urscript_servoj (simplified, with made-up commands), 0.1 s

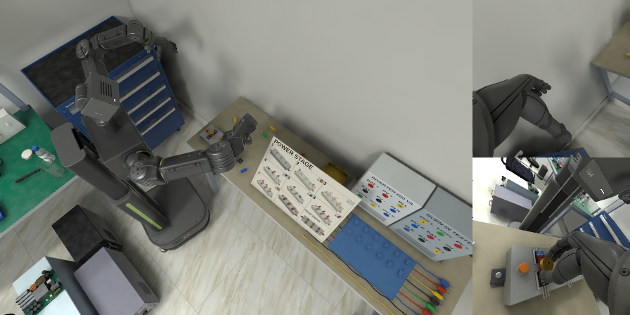R joints 107 33 -131 82 145 -80 -126, 465 -179 70, -1 2 -100, -89 46 1, 26, tips 13 20 105, 18 58 106, 4 58 106, -11 58 102, -23 59 92. L joints 147 78 -117 119 90 -81 40, 449 331 312, 0 0 -100, -100 0 0, 81, tips 13 10 103, 18 -89 104, 3 -90 105, -11 -90 102, -24 -88 86. Torso joints 676. Base. Camera 173 -792 1211, 22 42 -88, 82 -57 -7
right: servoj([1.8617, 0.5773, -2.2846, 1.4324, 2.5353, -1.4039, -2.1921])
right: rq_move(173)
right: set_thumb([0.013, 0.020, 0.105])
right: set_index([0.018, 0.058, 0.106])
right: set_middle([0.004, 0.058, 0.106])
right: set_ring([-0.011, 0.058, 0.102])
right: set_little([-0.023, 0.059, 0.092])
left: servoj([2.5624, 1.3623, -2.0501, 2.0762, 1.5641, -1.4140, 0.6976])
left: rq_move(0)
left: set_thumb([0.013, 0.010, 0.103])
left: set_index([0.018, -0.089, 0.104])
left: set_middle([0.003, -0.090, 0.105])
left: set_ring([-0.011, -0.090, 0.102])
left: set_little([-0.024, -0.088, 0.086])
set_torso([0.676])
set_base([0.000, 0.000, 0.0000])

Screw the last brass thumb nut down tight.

right: servoj([1.8944, 0.5426, -2.3463, 1.4251, 2.5625, -1.4009, -2.2450])
right: rq_move(202)
right: set_thumb([0.014, 0.030, 0.103])
right: set_index([0.018, 0.053, 0.105])
right: set_middle([0.004, 0.055, 0.105])
right: set_ring([-0.011, 0.052, 0.102])
right: set_little([-0.023, 0.054, 0.092])
left: servoj([2.5617, 1.3630, -2.0506, 2.0782, 1.5635, -1.4126, 0.6991])
set_torso([0.677])
set_base([0.000, 0.000, -0.0001])
